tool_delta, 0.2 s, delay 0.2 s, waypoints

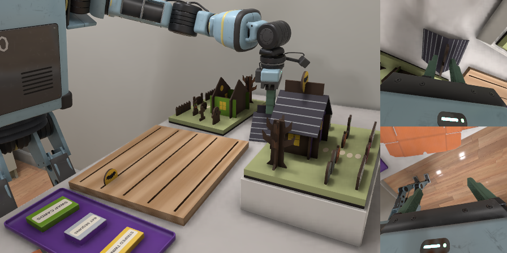R -647 178 352, 0 100 0, -67 0 -74, 110. L 218 353 930, 0 100 0, -33 0 -94, 30. Base. Camera 1235, -2 40 92, 100 5 0

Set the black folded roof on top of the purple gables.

R500500500 L500500502499499499470 B500499500
